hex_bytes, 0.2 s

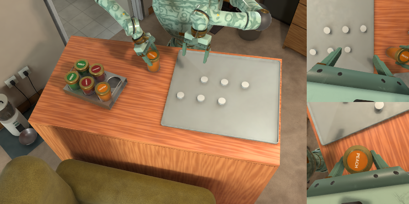R -107 1203 1055, 40 90 -16, -37 0 -93, 74. L 94 1109 965, -13 97 -22, -87 0 49, 95. Base. Camera 1297, -7 84 55, 100 9 0

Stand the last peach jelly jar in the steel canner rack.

8498047488008008006C680080080080080080023B800800800
